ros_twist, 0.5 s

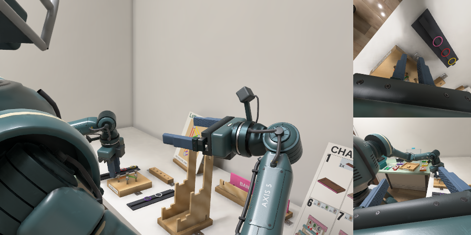R 391 -98 340, -32 95 -7, 94 32 9, 110. L 449 369 46, 18 11 -98, 81 55 21, 24. Base. Camera -9 -586 530, 59 77 -25, 80 -60 3

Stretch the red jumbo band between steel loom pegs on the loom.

right_twist: {linear: {x: 0.000, y: 0.000, z: 0.000}, angular: {x: 0.00, y: 0.00, z: 0.00}}
right_gripper: {position: 0.110}
left_twist: {linear: {x: 0.001, y: 0.008, z: 0.061}, angular: {x: 0.02, y: 0.03, z: -0.25}}
left_gripper: {position: 0.024}
cmd_vel: {linear: {x: 0.000, y: 0.000}, angular: {z: 0.000}}
